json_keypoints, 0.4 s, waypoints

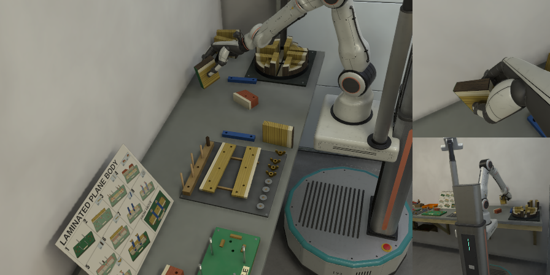R 708 -41 994, 45 59 -67, 80 -60 0, 21, tips 21 46 176, 33 88 178, 9 88 177, -14 59 80, -31 59 73. Base. Camera 46 1541 2164, 30 -67 -68, -94 -33 -9
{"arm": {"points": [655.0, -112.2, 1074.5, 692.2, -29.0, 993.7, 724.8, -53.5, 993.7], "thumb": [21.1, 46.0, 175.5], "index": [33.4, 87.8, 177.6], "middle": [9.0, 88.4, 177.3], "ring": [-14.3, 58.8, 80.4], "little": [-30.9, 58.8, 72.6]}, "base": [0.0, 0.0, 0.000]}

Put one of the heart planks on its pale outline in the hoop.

{"arm": {"points": [675.3, -108.2, 1090.6, 696.1, -35.4, 996.6, 719.8, -46.9, 996.6], "thumb": [23.1, 62.9, 170.5], "index": [32.3, 79.9, 175.3], "middle": [8.0, 80.1, 174.1], "ring": [-14.3, 60.2, 79.1], "little": [-30.7, 59.4, 72.1]}, "base": [-0.1, -0.6, 0.000]}
